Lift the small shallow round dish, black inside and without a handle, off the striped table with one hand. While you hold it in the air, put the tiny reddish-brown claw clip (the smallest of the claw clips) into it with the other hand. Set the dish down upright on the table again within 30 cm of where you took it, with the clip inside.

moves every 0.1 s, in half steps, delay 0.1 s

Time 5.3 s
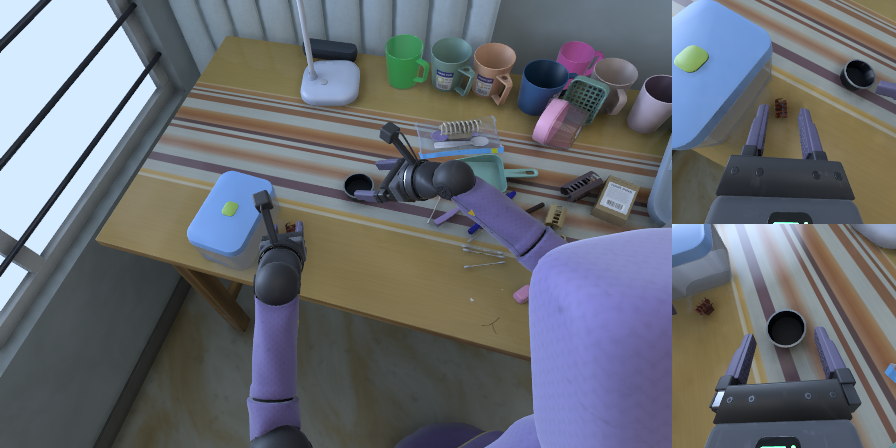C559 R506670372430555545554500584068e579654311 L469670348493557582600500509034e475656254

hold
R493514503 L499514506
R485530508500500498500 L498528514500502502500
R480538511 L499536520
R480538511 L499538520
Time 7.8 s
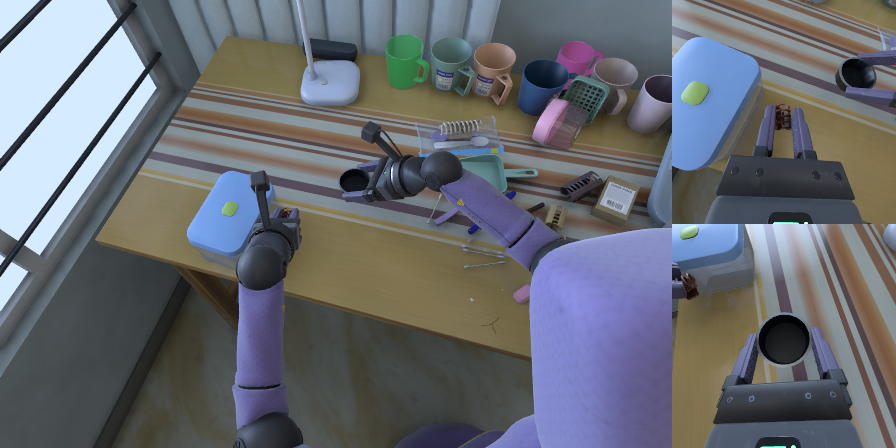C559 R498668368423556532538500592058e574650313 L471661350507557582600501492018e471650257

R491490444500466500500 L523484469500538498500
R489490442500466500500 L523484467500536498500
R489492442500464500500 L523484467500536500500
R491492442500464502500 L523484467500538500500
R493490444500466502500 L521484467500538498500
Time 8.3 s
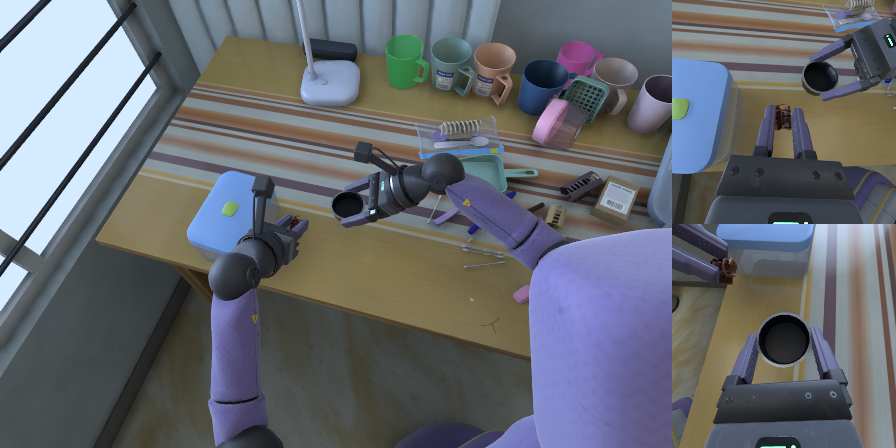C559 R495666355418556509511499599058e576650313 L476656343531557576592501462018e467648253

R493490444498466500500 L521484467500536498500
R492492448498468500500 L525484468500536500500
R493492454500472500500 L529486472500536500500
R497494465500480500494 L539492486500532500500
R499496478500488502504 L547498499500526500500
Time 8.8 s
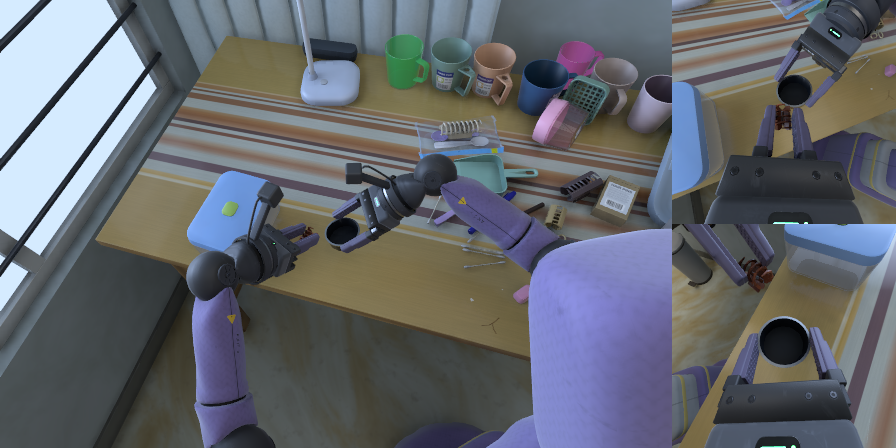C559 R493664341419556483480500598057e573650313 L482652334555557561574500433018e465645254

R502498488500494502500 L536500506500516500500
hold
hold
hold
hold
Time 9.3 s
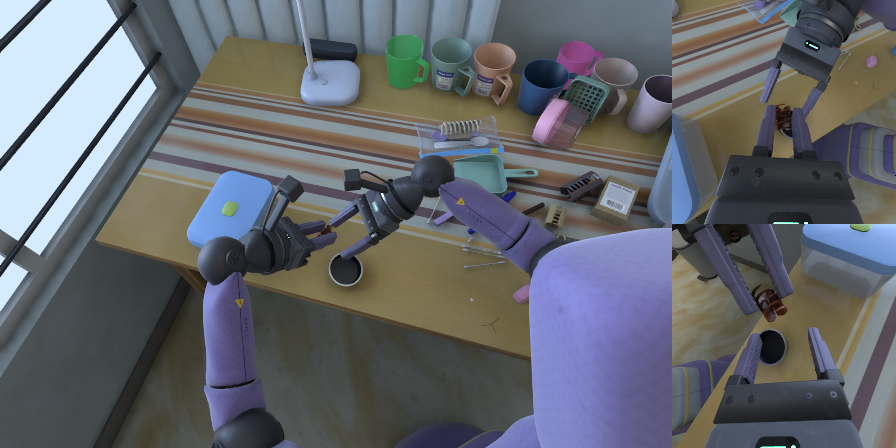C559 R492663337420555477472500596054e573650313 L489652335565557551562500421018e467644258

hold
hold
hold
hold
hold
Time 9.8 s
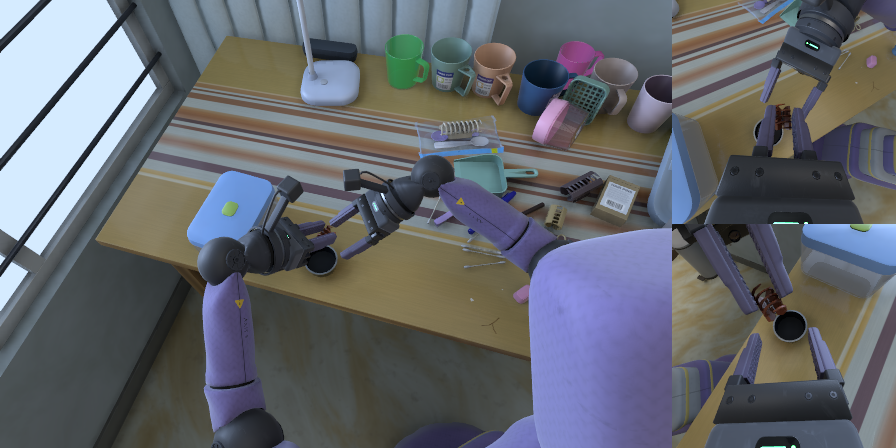C559 R492663337420555477472500596054e573650313 L489652335565557551562500422018e467644258

hold
R497506495500506500514 L493494491
R490514496500512498500 L480490485
R486522496500516498500 L469488481
R484526498502518498500 L463486478
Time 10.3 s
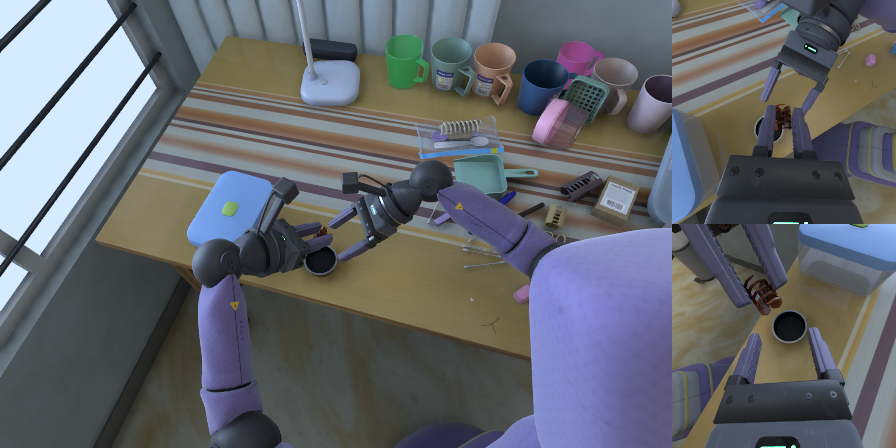C559 R491665337419556480476500597061e573651312 L487651333565557551562500422018e466644257

R488520496502516498500 L473488482
R494510497500510498500 L487492490
R500504498 L497496495
hold
hold
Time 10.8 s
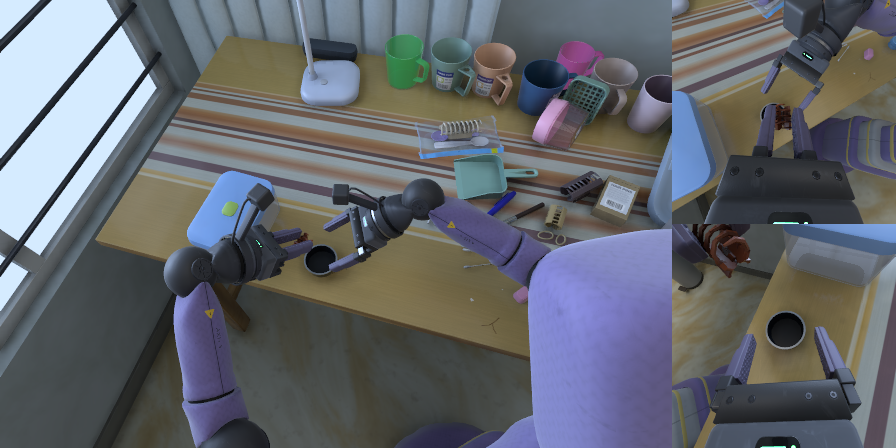C559 R488670337419557490487500599068e573653310 L481649330565557551562500421018e464642255

hold
hold
hold
L505498497
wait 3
R494514497
R485530496
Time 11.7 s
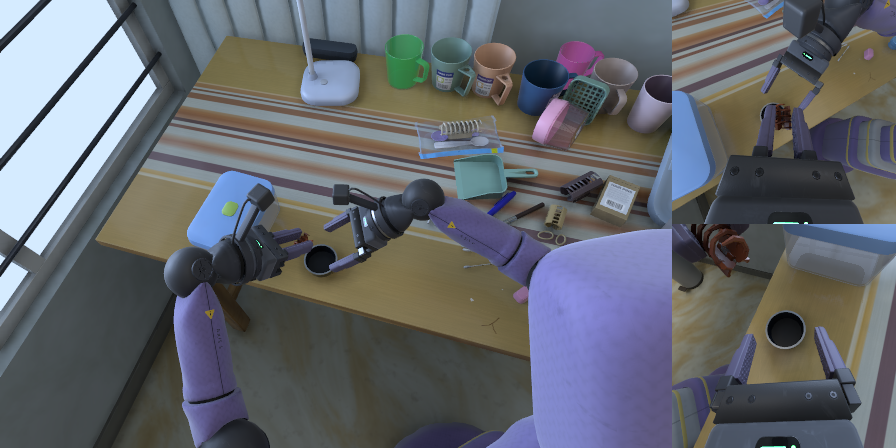C559 R488670337419557490487500599068e573653310 L481649330565557551562500422018e464642254

R479538495
R479538495
R486528496
R494516497
hold
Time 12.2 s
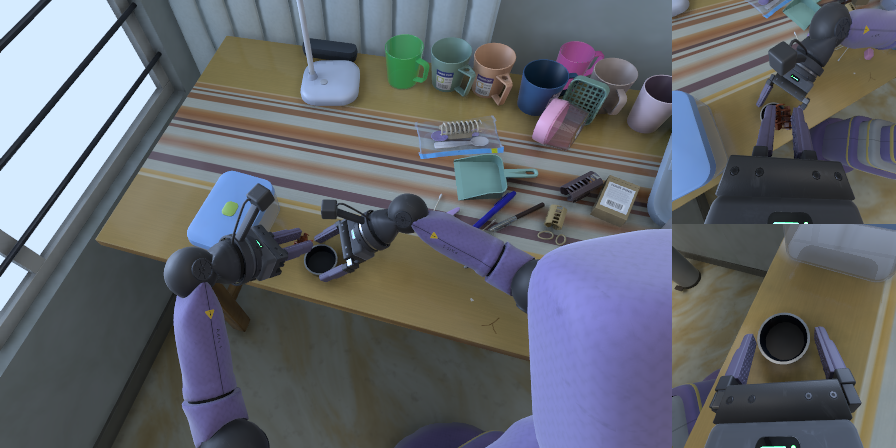C559 R482680336419557489487500599068e567655308 L481649330565557551562500422018e464642254

R502498498
R502498498500500500486
hold
hold
hold
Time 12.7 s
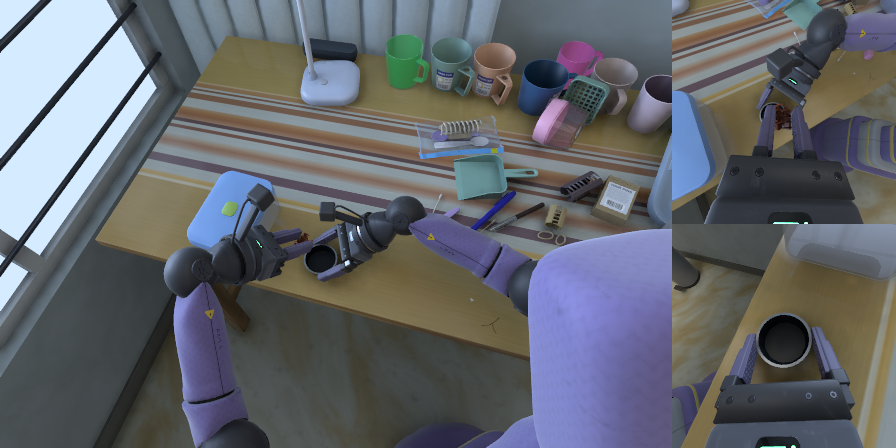C559 R482681336419557489487500599059e566654308 L481649330565557551562500422018e464642254

hold
hold
R503496496500500500490
hold
hold
R505488497 L504500499500502500500
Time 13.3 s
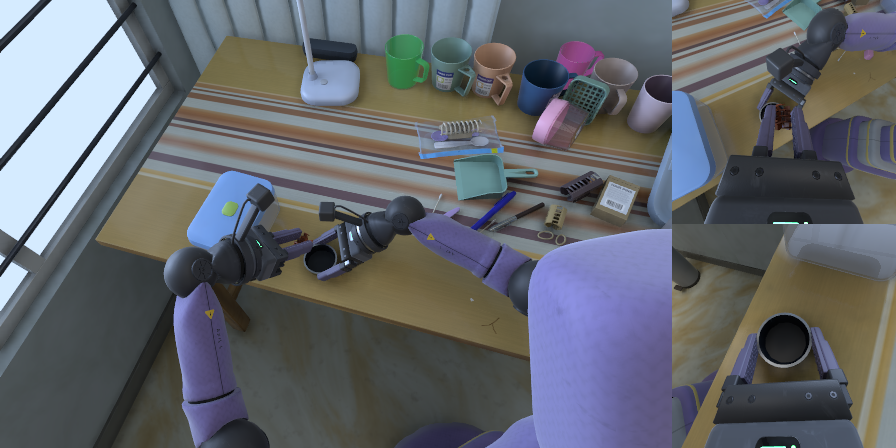C559 R482681336419557489487500599058e566654308 L481649330565557551562500422018e464642254

R505476497 L506500501
R506456499 L509504507500504500500
R509438497 L513506510500508500500
R514436498500498500500 L514508512500510502500
R518446499500494500500 L514508514500510502500
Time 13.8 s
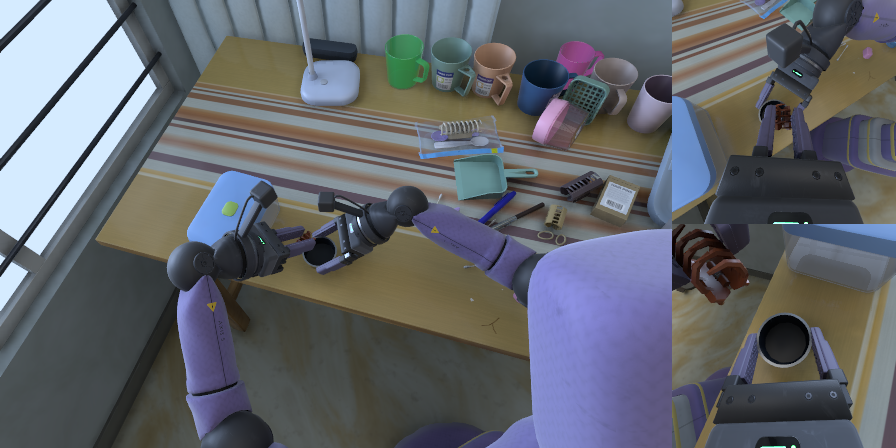C559 R482672336419558489487500599058e568652310 L482650332567556548559500419018e465641257

R516462499 L512508512500510500500
R512478498500498502500 L511506506500508500500
R507490497500498502500 L508502501
R503496496 L506500501
hold
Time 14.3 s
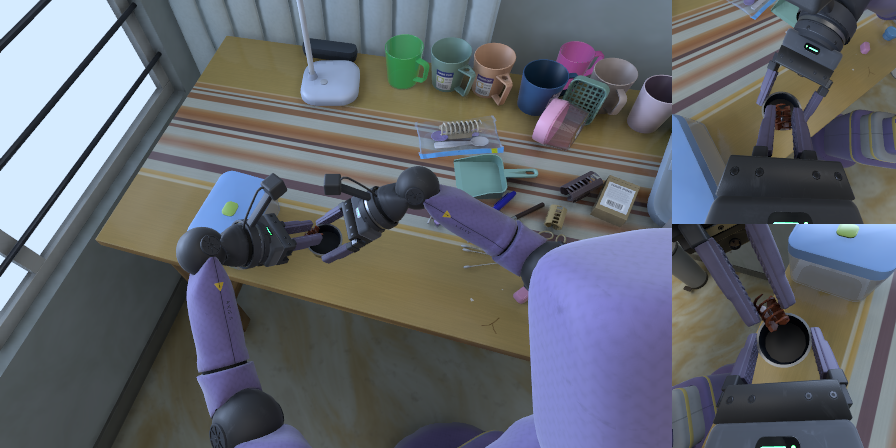C559 R486663336419557487484500599058e570650312 L484652335570557543552500415018e468639262

hold
hold
L510510500
L517522505
L519528505
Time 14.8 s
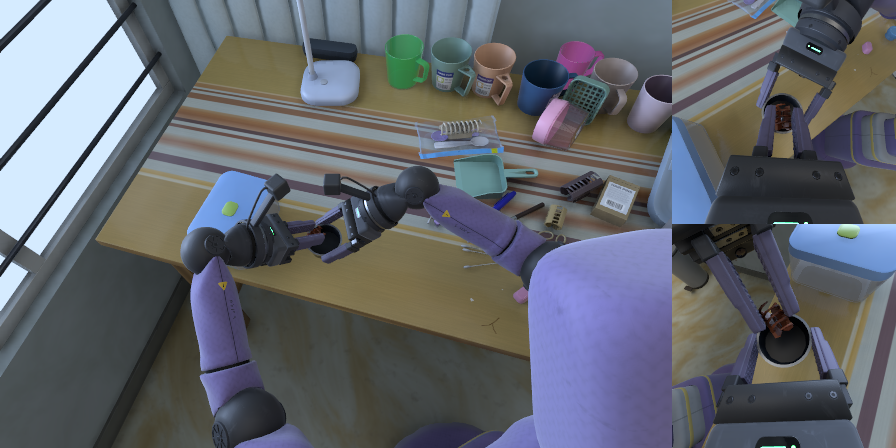C559 R485663336419557487484500599058e570649312 L485654336570557543552500415018e469639263

L514530502
L508524499
L504514499500500500510
L503504496500502500505
hold
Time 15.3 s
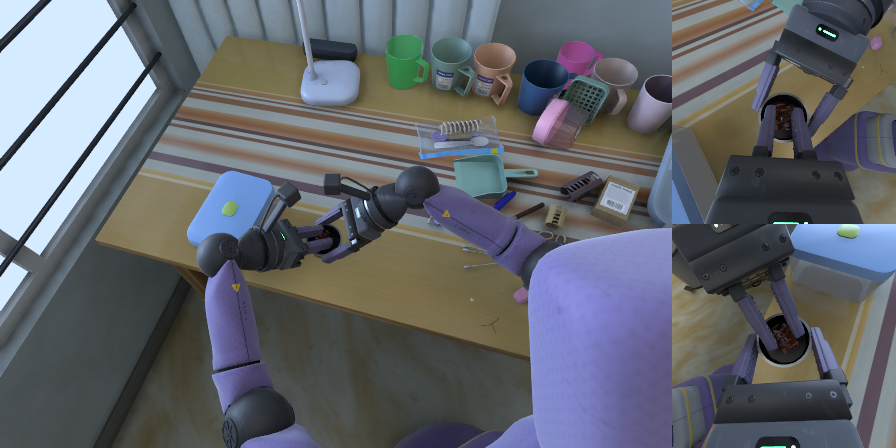C559 R485663336419557487484500599058e570649312 L487661337570557543552500415018e471642263

hold
hold
hold
hold
hold
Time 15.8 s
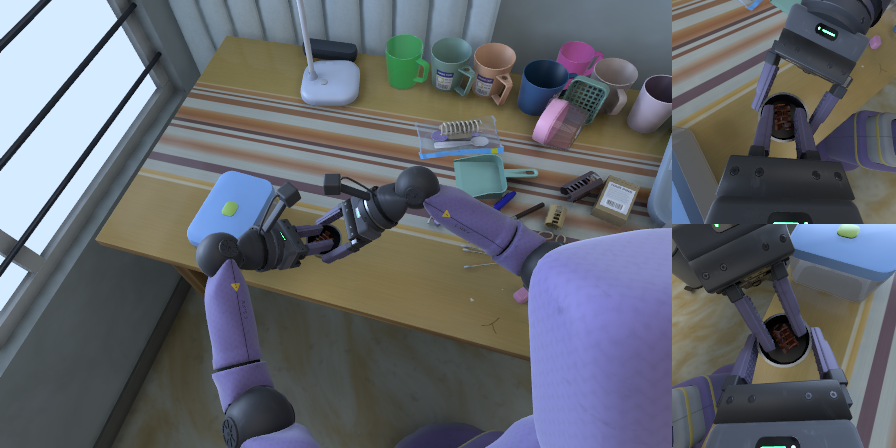C559 R485663336419557487484500599058e570649312 L487661337571557542552500414023e471642263

hold
L503490496
L501478494
L488458486
R504500499 L475440478502500500540
R505510509500502500500 L466440472500500500540
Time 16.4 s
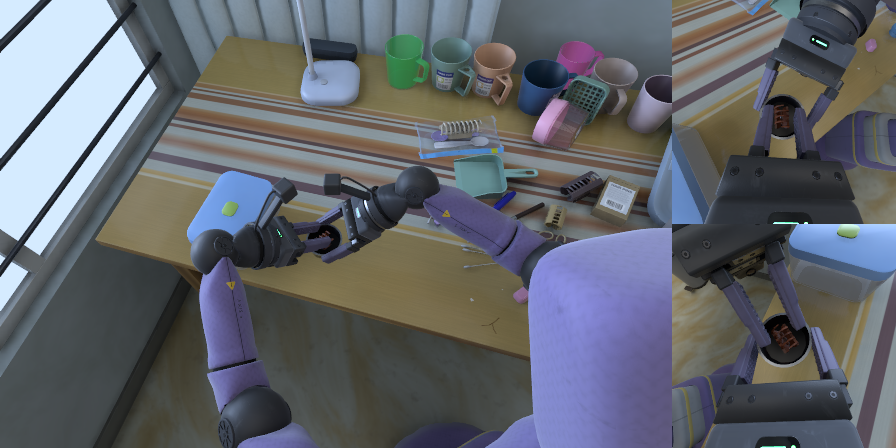C559 R485663336419557487484500599058e570649312 L486656336571557542552500414023e469640263

R507526519500504500500 L464448472500500500540
R508546526500504500500 L471462479500500500540
R508562526502504500500 L484476485500500500540
R508556515502504500500 L495488491500500500540
R505542505 L501494494500500500540
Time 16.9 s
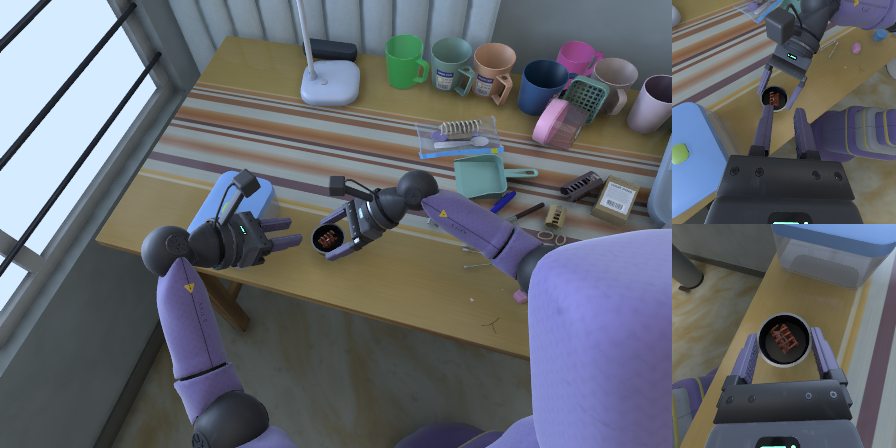C559 R486673342419557488486500599058e569651311 L477644331570557543552500415026e465634261

R504526499 L505498497500500500527
R505516497
hold
R503500496
hold
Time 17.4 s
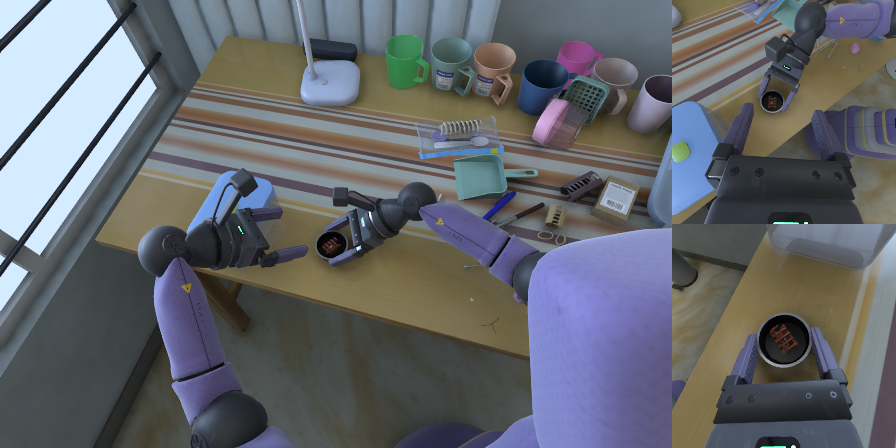C559 R487681343418557490487500599058e568653310 L477643331571557543552500415068e465634261

hold
hold
L503498496
hold
hold
R503498496500500500510
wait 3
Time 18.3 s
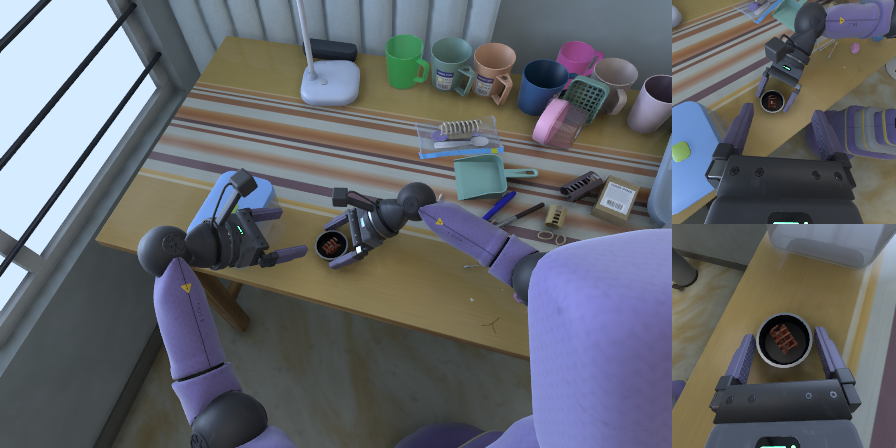C559 R487681343419557489487500599068e568652310 L477643331571557543552500415068e465634261

R505492497
R509482497
R514462498
R522436499
R528422500e516482517
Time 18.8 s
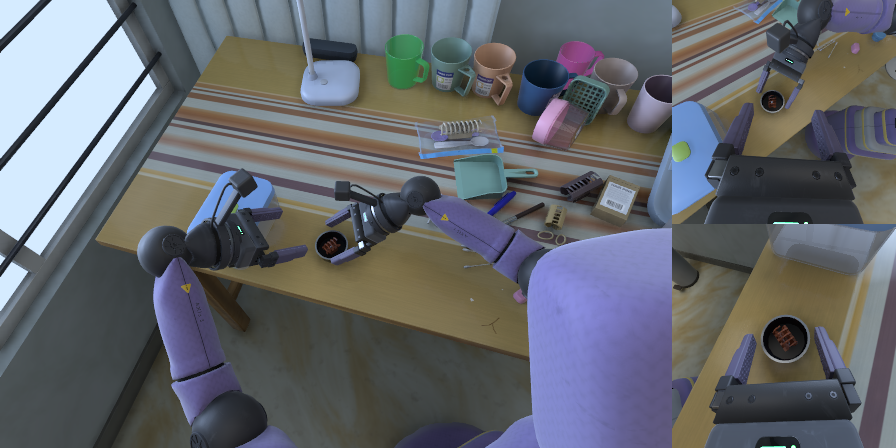C559 R489675343419557490487500599068e570652311 L477643331571556543552500415068e465634261

R530420501e514480516
R528432502
R520452501
R512472498
R505488497
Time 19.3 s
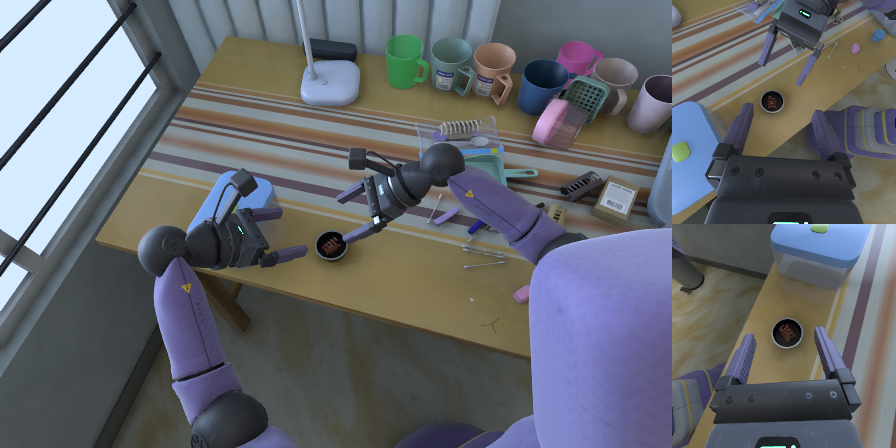C559 R495658344419557490487500599068e576648315 L477643331571557543552500415068e465634261

R502496498
hold
hold
hold
hold
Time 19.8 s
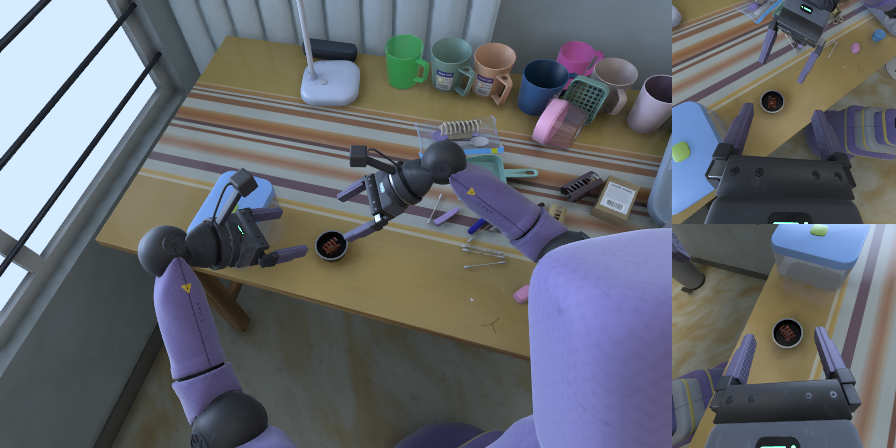C559 R495657344419557490487500599068e576647315 L477643331571557543552500415068e465634261

hold
hold
hold
hold
hold
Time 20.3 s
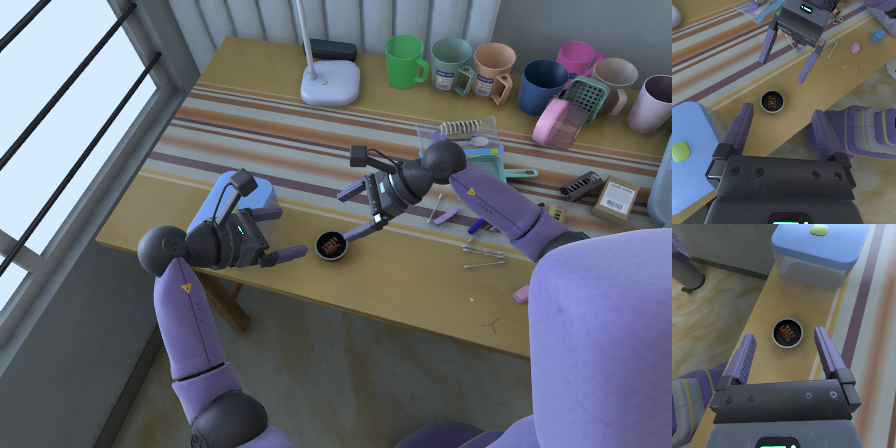C559 R495657344419557490487500599068e576647315 L477643331571557543552500415068e465634261

done
